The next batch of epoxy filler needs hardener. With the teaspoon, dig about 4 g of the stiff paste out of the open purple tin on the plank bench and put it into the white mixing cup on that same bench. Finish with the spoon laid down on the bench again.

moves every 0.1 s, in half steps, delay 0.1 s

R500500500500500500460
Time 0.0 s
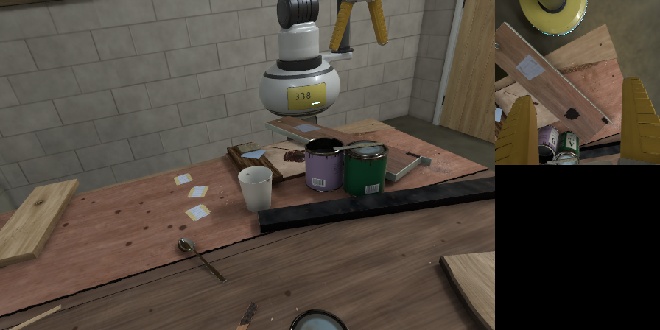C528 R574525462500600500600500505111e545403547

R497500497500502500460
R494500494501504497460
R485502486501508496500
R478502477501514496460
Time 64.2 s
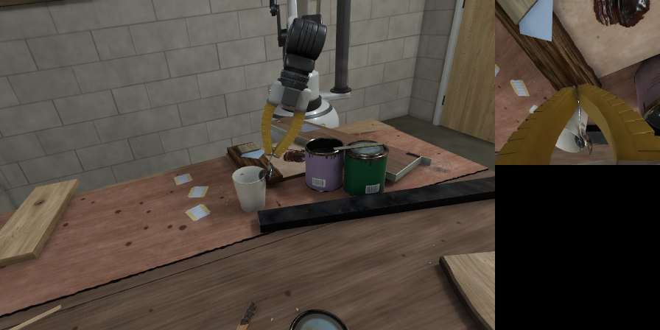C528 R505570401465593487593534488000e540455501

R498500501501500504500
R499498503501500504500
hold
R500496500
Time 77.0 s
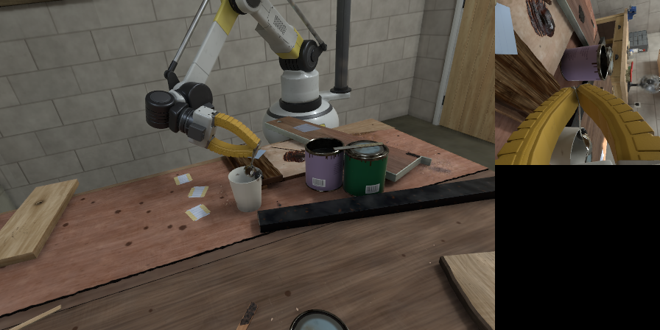C528 R496566402588539473538408491000e497482487

R498500501
R498498501501500497500
R496498499
R496498499499502498500
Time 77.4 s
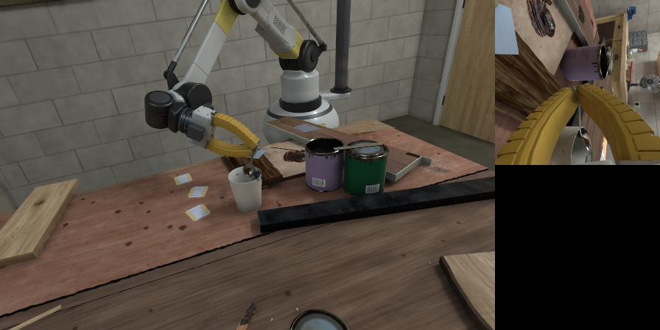C528 R496565402588538473537408491000e496482487

R498496501
R498496501
R496496501499500498500
R496496501
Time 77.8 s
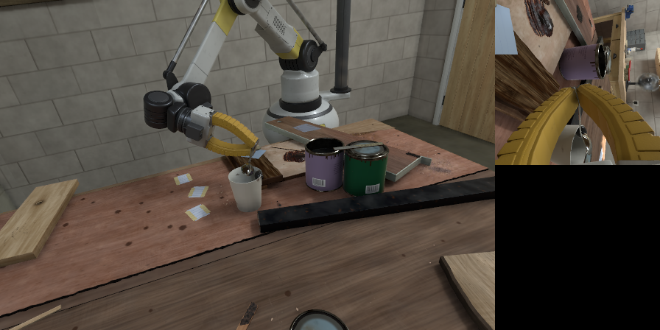C528 R495565402588538472537408491000e496482487

R496494501
R497494499500502500500
R497494499501502502500
R498492501
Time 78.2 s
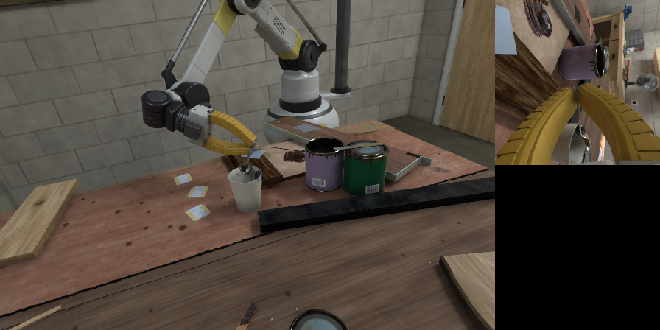C528 R494564402588537472536407491000e496481488

R499488503500500508500
R498488501502500512500
R498486501502498520500
R498490501501496525500
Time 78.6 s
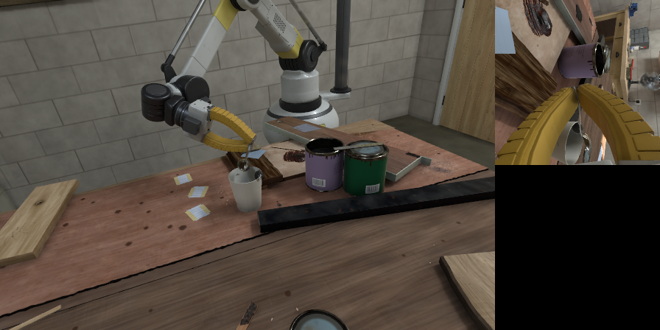C528 R494561403586543472542410490000e499477490

R500494500502496533500
R500498500503496537500
R498500501502496539500
R497500503502494539500
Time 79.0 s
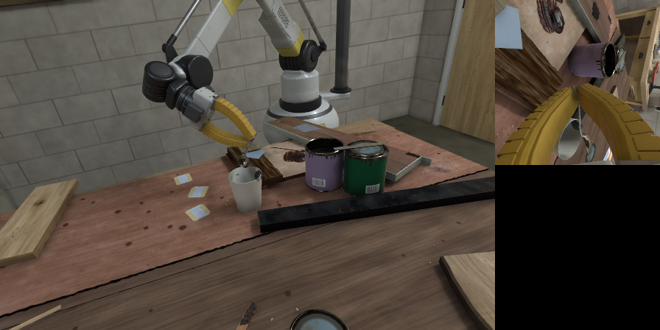C528 R493560403575562476562422490000e506469494

R496500501502494541500
R496500501502494541500
R496500501500496542500
R496498501500496542500
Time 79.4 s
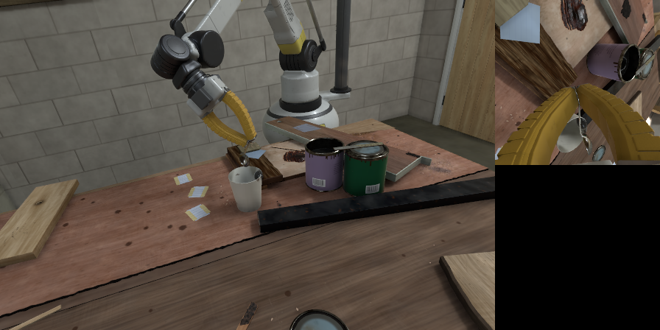C528 R493561403555581479581442493000e514462498

R496498501500494542500
R497498499502494539500
R496496499502494539500
R496496501502496539500
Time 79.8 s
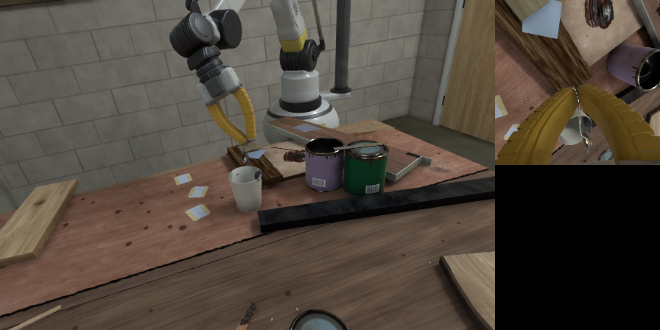C528 R492560403531593482595468496000e523457503

R496498501502496539500
R496496499501496537500
R497496499501496529500
R498496501500496519500
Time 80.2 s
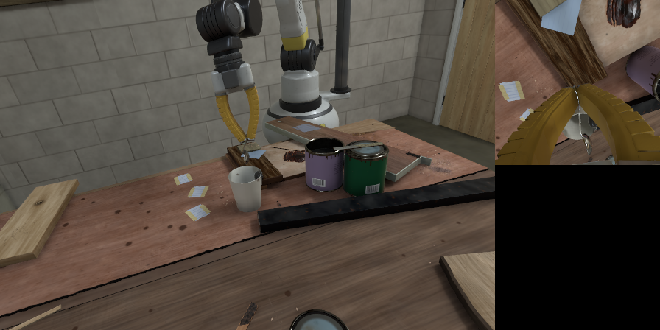C528 R491559403506598483600494499000e529454506

R500500500501498510500
R498500501
hold
R500500500
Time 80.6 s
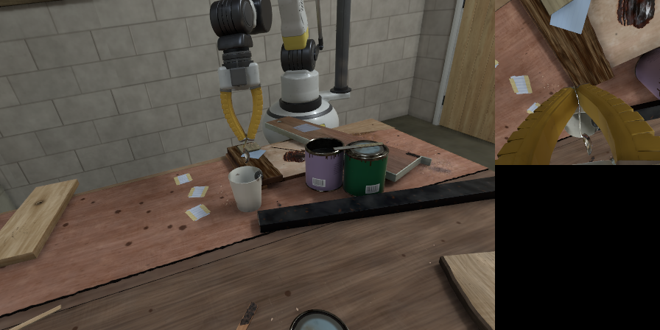C528 R491559403500599484600500500000e530453506

hold
R497502499499496503500
R492502500499492504500
R486502502499486511500
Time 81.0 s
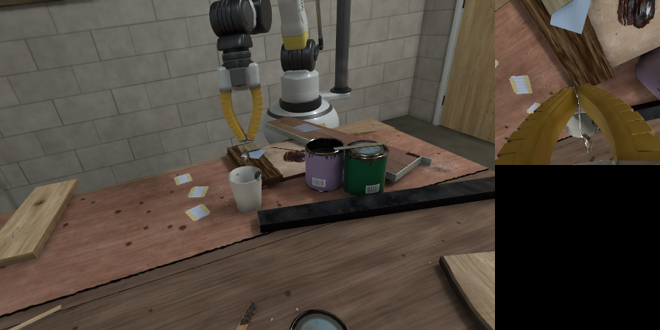C528 R490559403499599483600501502000e530453506

R477504501499480517500
R473502500496474522500
R468502499495470525500
R468500498496470526500
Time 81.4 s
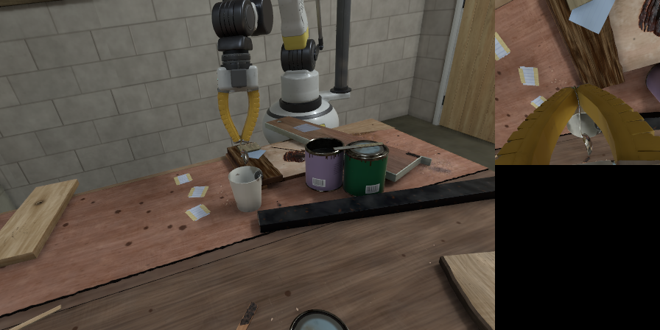C528 R486560403490598481598513517000e530453508

R467498496498470526500
R468498491498468526500
R468496491496468526500
R471494488496468526500
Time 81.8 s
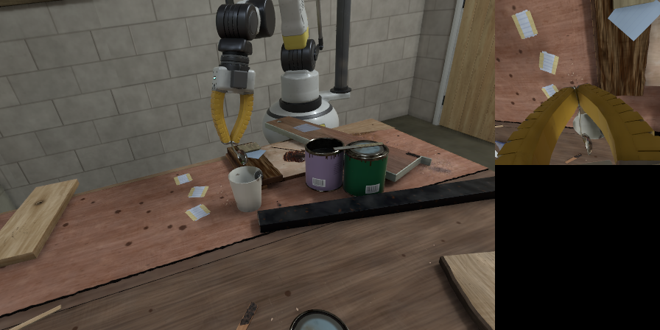C528 R479560402478594475588530537000e531452509

R471492488496468526500
R472492486496468526500
R474492485496470526500
R478490484496470526500
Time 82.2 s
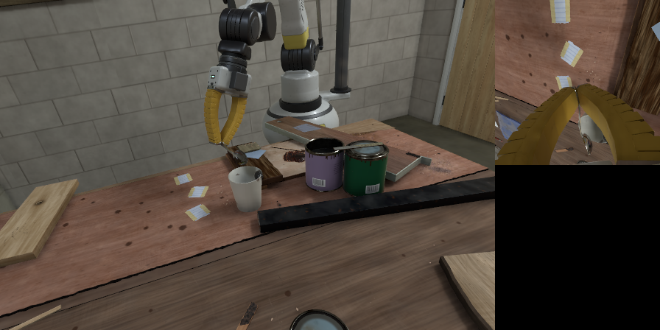C528 R473558399467588466570546554000e531452510

R480490483494470527500
R483488484494470527500
R484490484492472528500
R486490483492472528500
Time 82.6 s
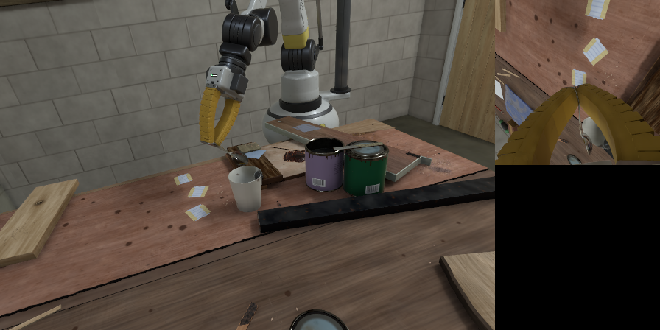C528 R469556396460580456547560565000e532451511

R488490483490472528500
R493488483490472528500
R493488483490472528500
R495488485490472528500
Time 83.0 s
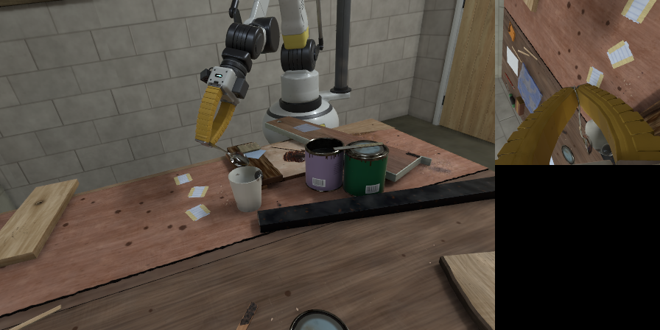C528 R467554392455568442520571568000e531451511

R497486484490472528500
R501486483490470528500
R503484482492470528500
R503484484492472528500
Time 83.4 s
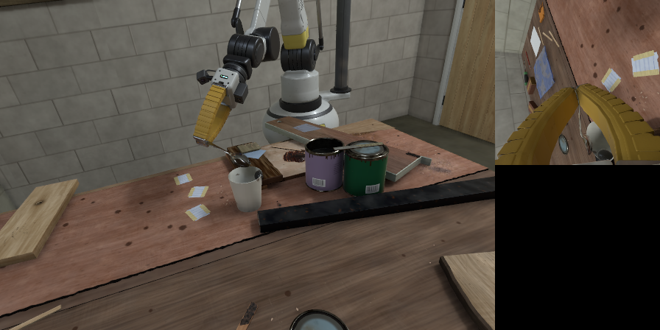C528 R467551389456555429491576564000e530452510

R505484484490472528500
R508486485489472526500
R508488487493476523500
R508490491495482518500
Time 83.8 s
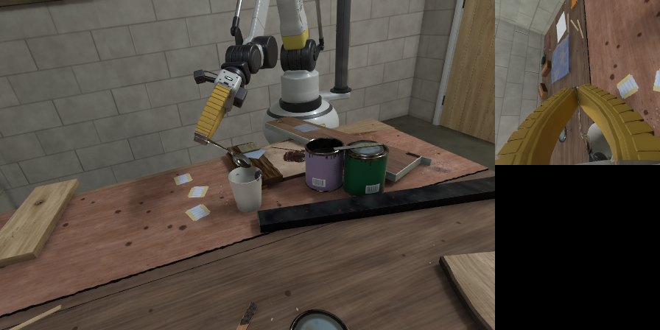C528 R468548386462542418465576555000e528453509

R506494494496486514500
hold
hold
hold
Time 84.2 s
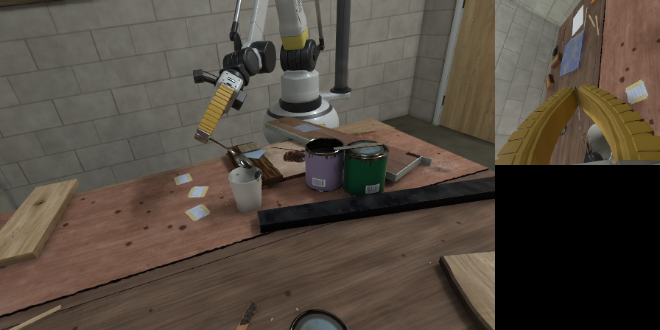C528 R469547385465537414455574550000e527453508

R504500501
R507504502
R513506502
R513510502
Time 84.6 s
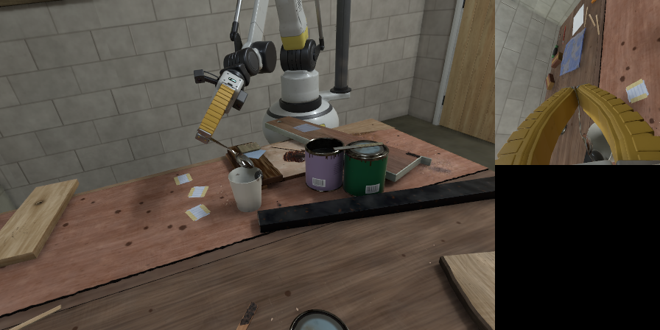C528 R470547385465537414455574550000e527453508

R513512502
R507512502
R504510499
R502510499
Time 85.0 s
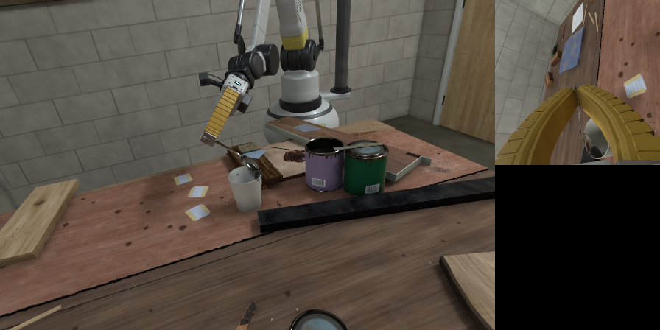C528 R472550385465537414455574550000e527454506

R500508500
R500508500
R500506500
R500506500
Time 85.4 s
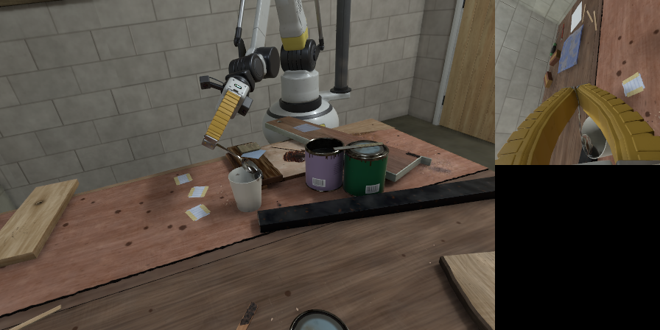C528 R472551385465537414455574550000e526455505

R498506501
R498508501
R500508500
R500506500
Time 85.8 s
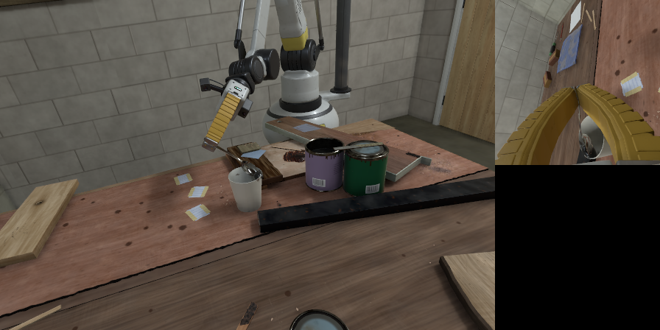C528 R472553385465537414455574550000e526455504

R500506500
R498506501
hold
R500502500
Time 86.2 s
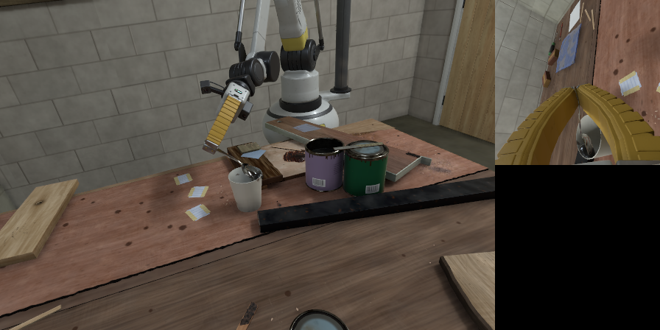C528 R472554385465537414455574550000e525456503

R500502500
hold
hold
hold
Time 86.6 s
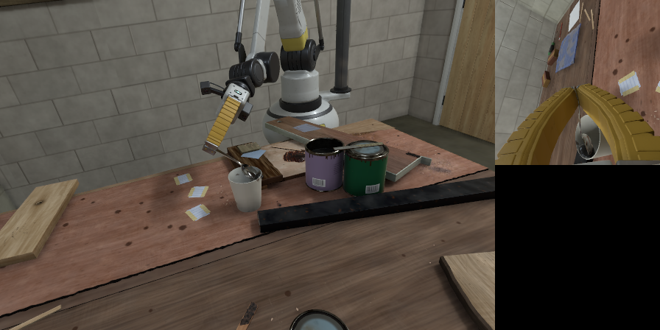C528 R472554385465537414455574550000e525456503

hold
hold
hold
hold
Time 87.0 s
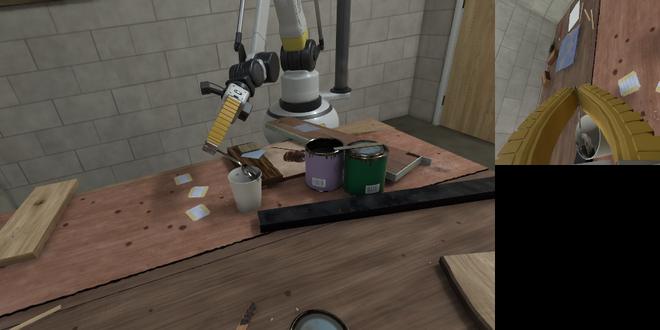C528 R472554385465537414455574550000e525456503

hold
R500502500
R500504500
R499506498
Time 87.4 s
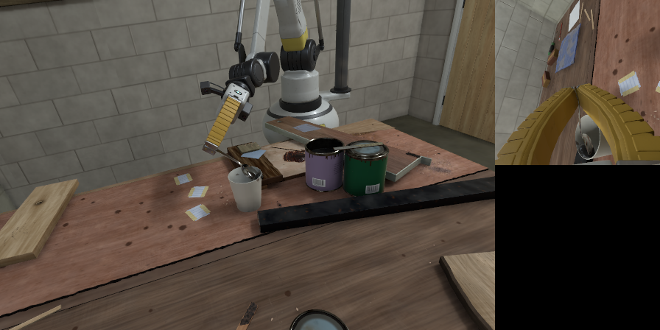C528 R472555385465537414455574550000e525456503

R499508498
R499508498
R500506500
R497504499
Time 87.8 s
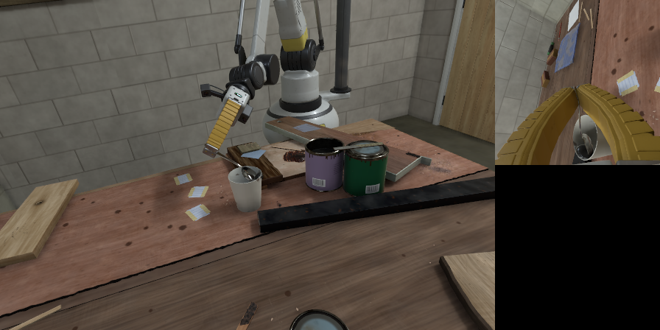C528 R471556385465537414455574550000e524457501

hold
R495500497501498502500
R494498500501498504500
R493498498
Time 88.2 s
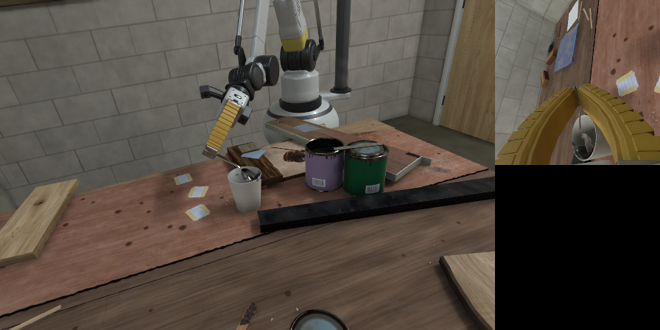C528 R471556385465537414454574550000e524457501

R493496498501500502500
R493496498501500502500
R492496500503500503500
R491494499
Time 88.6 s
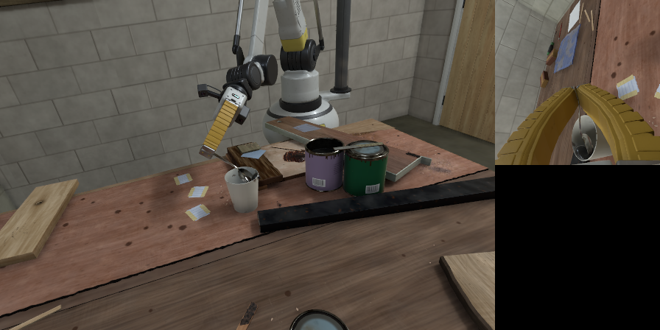C528 R469556384465537414453572550000e524457501

R491492499501498504500
R491490499
R489488499
R490486501499502498500
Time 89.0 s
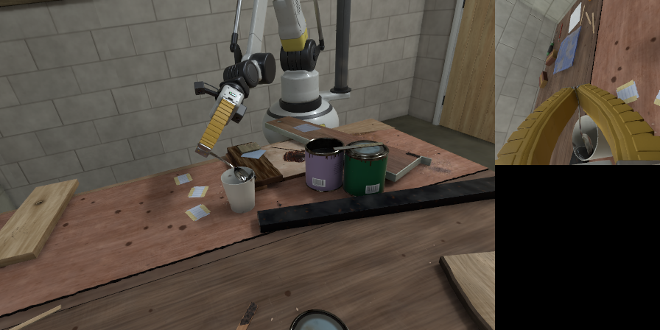C528 R467554384465537414451571551000e524456503

R490484503496502495500
R491484505496502493500
R493488504496502495500
R495492504497502497500
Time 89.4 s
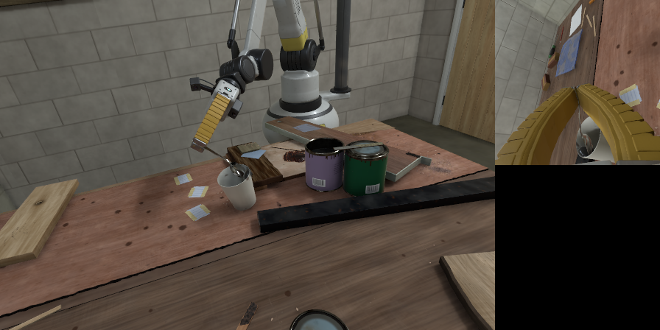C528 R465551385465537414454573550000e524455505

R498496501
hold
hold
hold
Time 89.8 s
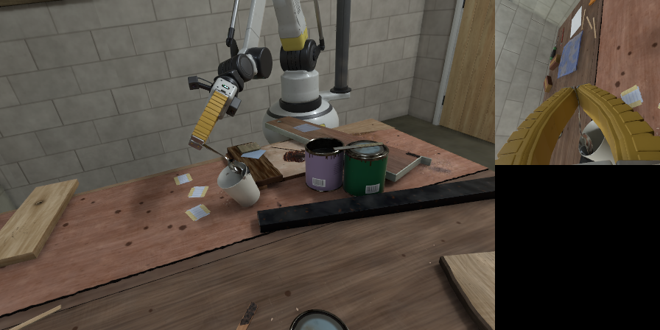C528 R465550385465536414455574550000e524455505

hold
hold
hold
hold
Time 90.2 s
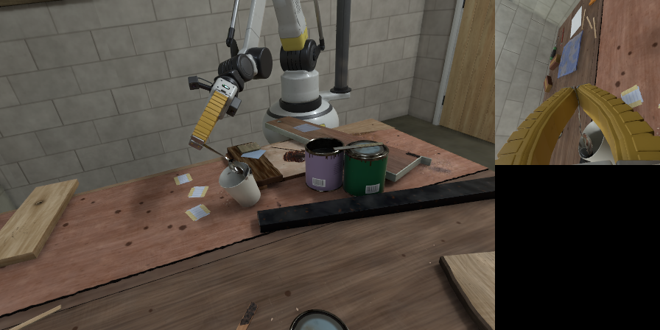C528 R465550385465536414455574550000e524455505

hold
hold
hold
hold
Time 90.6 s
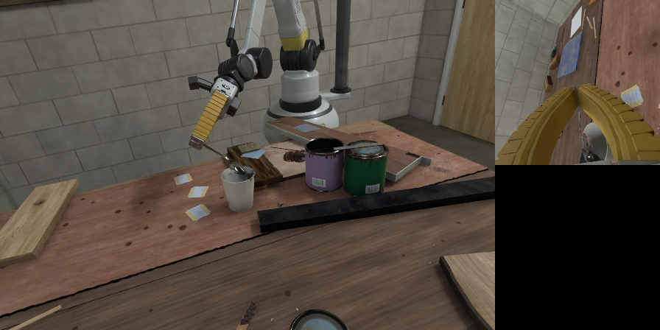C528 R465550385465536414455574550000e524455505

hold
hold
hold
hold
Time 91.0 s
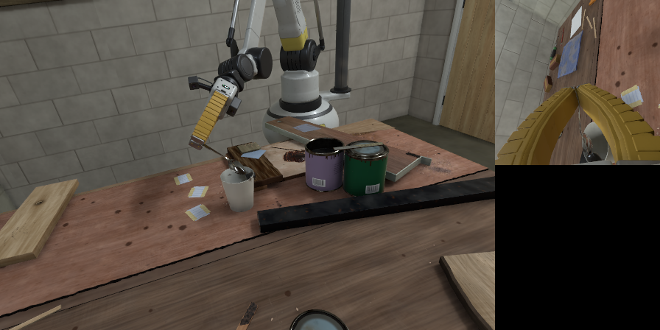C528 R465550385465536414455574550000e524455505

hold
hold
hold
hold
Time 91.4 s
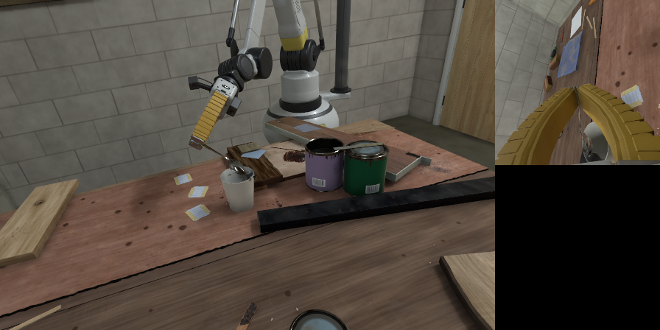C528 R465550385465536414455574550000e524455505

hold
hold
hold
hold
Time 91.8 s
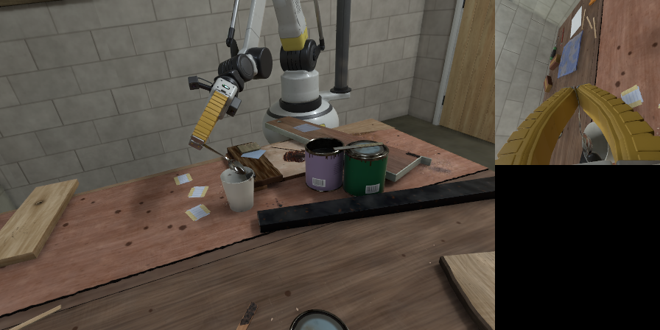C528 R465550385465536414455574550000e524455505

hold
hold
hold
R500498500
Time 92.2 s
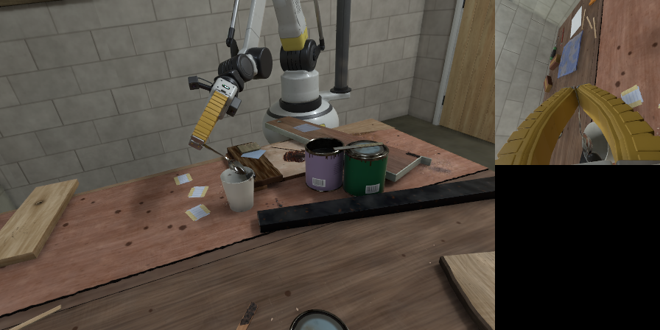C528 R465550385465536414455574550000e524455505

R498494501
R496488501
R488484502499502496500
R480484502498506494500
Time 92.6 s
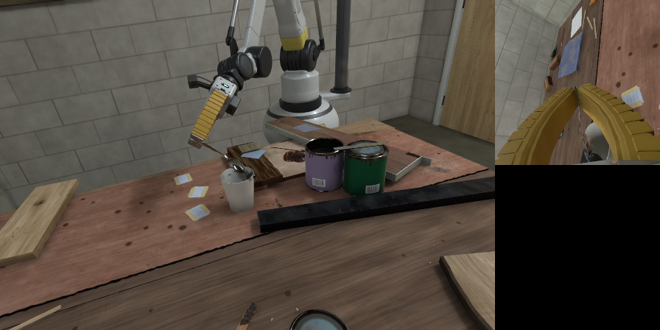C528 R465549385465537414455574550000e524454507

R464494505496512489500
R452506509495518483500
R439522513493522479500
R431534515492526475500
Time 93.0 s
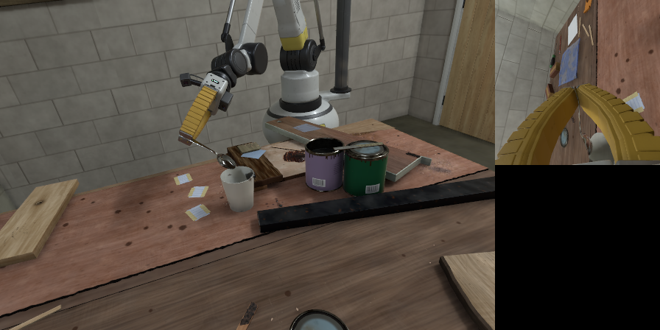C528 R457548386461538416468580551000e522455506

R428544516492528473500
R426552517494528473500
R426562517494528475500
R426570517494526475500
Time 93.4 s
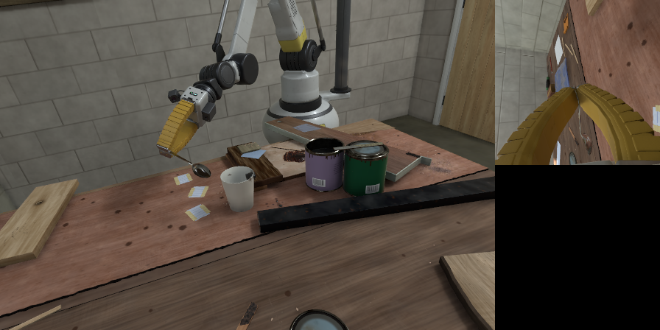C528 R442558389453541422493586550000e514461500

R428574516495524476500
R430576518495522478500
R442570514496520480500
R457558509497516484500
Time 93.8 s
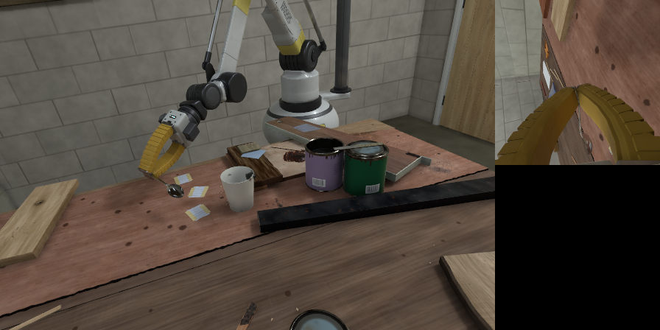C528 R427573393448545428514588545000e504471493

R473542506500510492500
R487532504501504496500
R495522504
R500516500
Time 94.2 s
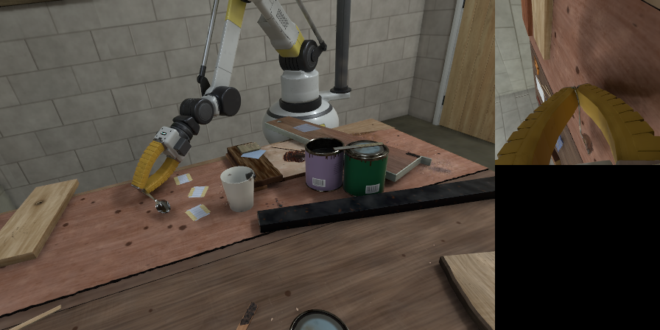C528 R422581394446548431522587543000e500475490

R499512498
R501508497500500500510
R500504500500500500503
hold
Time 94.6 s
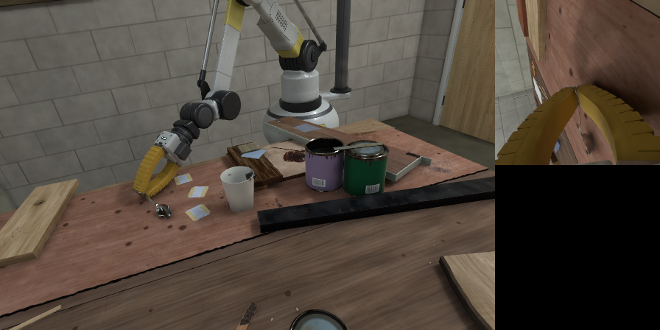C528 R422584393446548431523587543000e500477490

R501500502
R503502503
R504500505
R506498506
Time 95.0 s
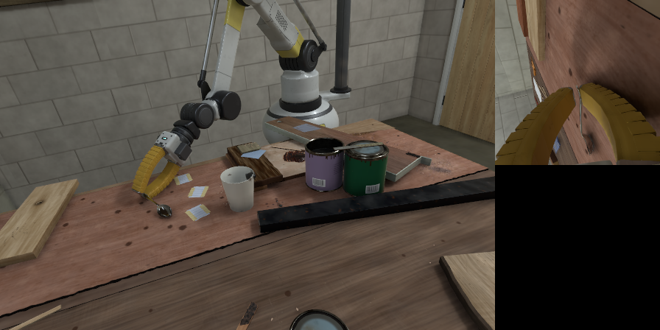C528 R422584394446548431523587543009e500476490

R507496510
R508492512
R511480515
R514470519
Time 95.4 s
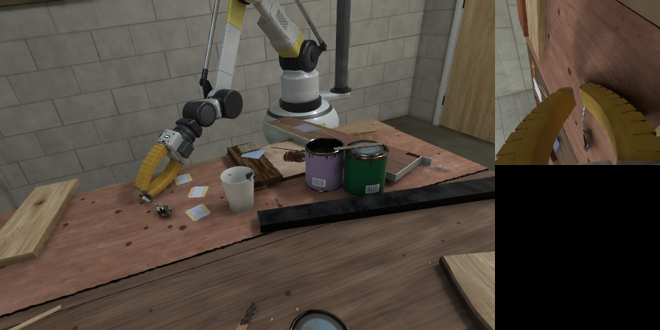C528 R424582396446548431522587543009e501474492

R520454523
R521444527
R520442525
R517448522
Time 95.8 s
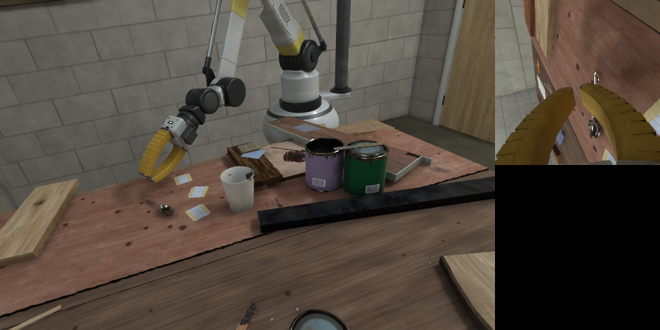C528 R428573401446548431523587543009e507465499

R514462517
R507474510
R503488503
hold
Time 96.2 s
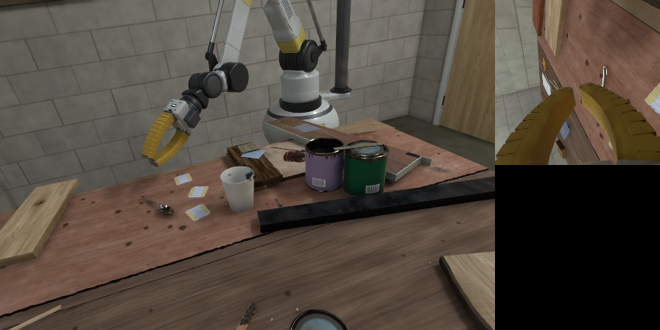C528 R430565404446548431523587543009e511461503

hold
hold
R501492502500500500540
R501482504500500500540
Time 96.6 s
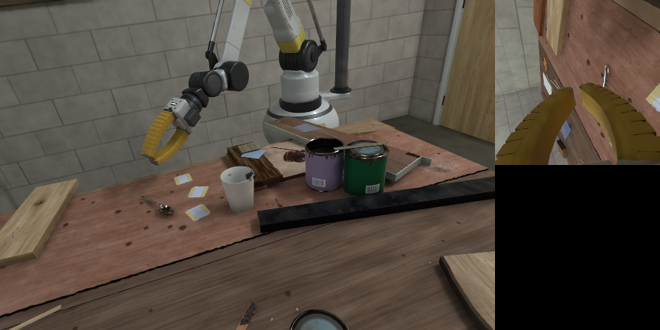C528 R430565404446548431523587543009e511460503

R504466507500500500540
R507452508500500500540
R507444510500500500540
R507446508498500501540
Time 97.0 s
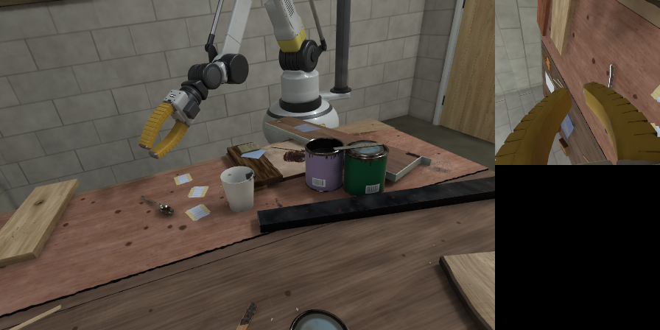C528 R431557405446549431523587544043e516456509

R504460505498500501540
R503474503498500501540
R503488501500500500540
R500496500500500500531
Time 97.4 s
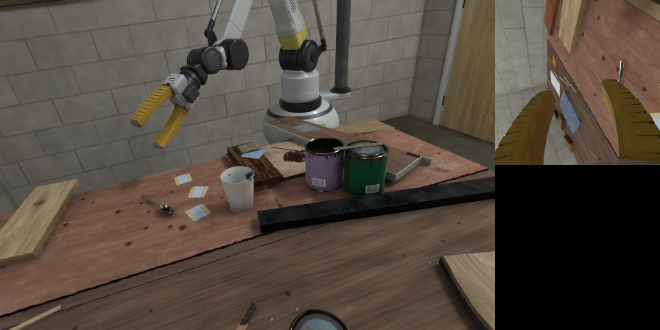C528 R432550407447548431523587543089e520453514

R500500500
hold
hold
hold
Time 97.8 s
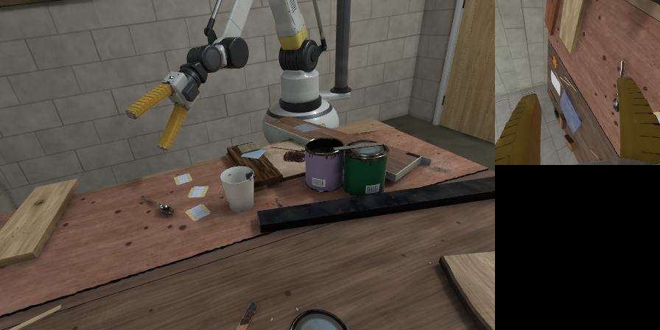C528 R432550407447548431523587543111e520453514

hold
hold
hold
hold
